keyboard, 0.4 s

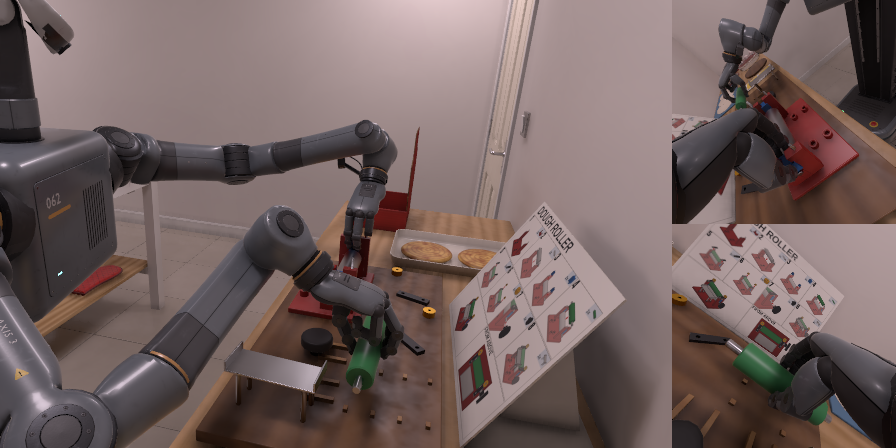R 79 410 614, 22 97 -3, 95 -22 -21, 32, tips 18 22 124, 26 70 125, 6 70 124, -14 43 57. L 69 390 994, -1 100 2, 26 -2 97, 17, tips 17 -28 123, 25 -61 125, 6 -61 125, -13 -42 56. Camera 509, 2 33 94, 100 -7 0

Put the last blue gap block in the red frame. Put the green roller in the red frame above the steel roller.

R> a8 r54 w79 i2 e1 l10 x15 L> d1 r16 z6 thumb -1 7 1 index 0 -7 1 middle 0 -6 1
